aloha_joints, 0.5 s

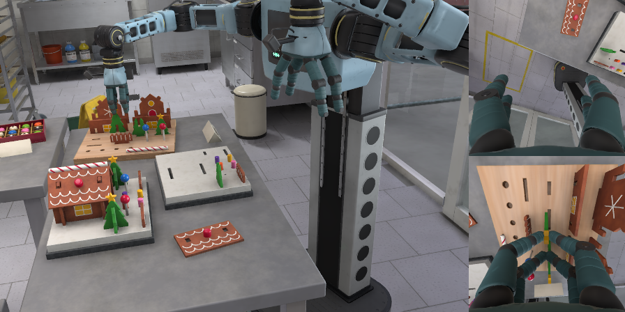R joints 83 76 -87 98 -92 87 -40, 459 -408 116, 0 0 -100, -47 -88 0, 2, tips 18 -10 130, 19 9 131, -19 4 131, -19 -7 130. L joints 109 80 -79 120 -71 113 -45, 358 327 301, 0 0 -100, 0 -100 0, 112, tips 19 66 131, 19 -66 131, -19 -66 131, -19 66 131. Torso joints 674. Base. Camera 916 945 563, -49 -77 -41, -83 56 -4
[1.904, 1.391, -1.381, 2.094, -1.243, 1.981, -0.794, 1.00, 0.019, 0.066, 0.131, 0.019, -0.066, 0.131, -0.019, -0.066, 0.131, -0.019, 0.066, 0.131, 1.456, 1.324, -1.513, 1.709, -1.610, 1.517, -0.697, 0.02, 0.018, -0.010, 0.130, 0.019, 0.009, 0.131, -0.019, 0.004, 0.131, -0.019, -0.007, 0.130, 0.674, 0.000, 0.000, 0.000]

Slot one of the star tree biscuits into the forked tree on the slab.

[1.908, 1.390, -1.384, 2.092, -1.242, 1.981, -0.794, 1.00, 0.019, 0.066, 0.131, 0.019, -0.066, 0.131, -0.019, -0.066, 0.131, -0.019, 0.066, 0.131, 1.546, 1.196, -1.447, 1.931, -1.542, 1.666, -0.380, 0.00, 0.018, 0.002, 0.125, 0.019, -0.010, 0.121, -0.019, -0.014, 0.120, -0.019, 0.011, 0.121, 0.673, 0.000, 0.000, 0.000]
